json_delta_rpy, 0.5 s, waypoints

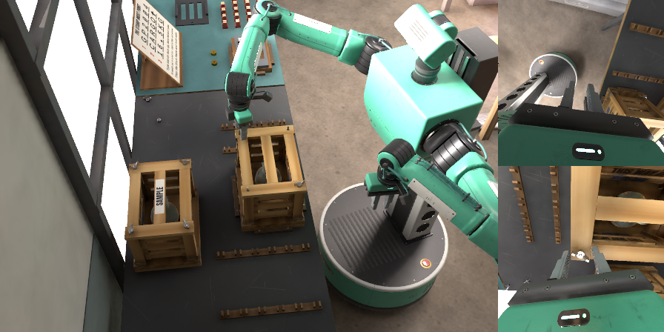R 604 -165 211, 0 -1 -100, 3 100 -1, 44. L 353 299 270, 1 0 -100, 96 -26 1, 24. Base. Camera 980 955 1472, -21 -60 -77, -93 36 -2

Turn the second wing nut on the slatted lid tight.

{"right": {"position": {"x": -0.1, "y": -0.6, "z": -0.1}, "rotation": {"roll": 0.1, "pitch": 0.0, "yaw": 0.0}, "grip": 0.00}, "left": {"position": {"x": -0.3, "y": -0.6, "z": 0.6}, "rotation": {"roll": -0.1, "pitch": 0.5, "yaw": 0.1}}, "base": {"forward": -0.4, "left": 0.2, "turn_left": 0.0}}
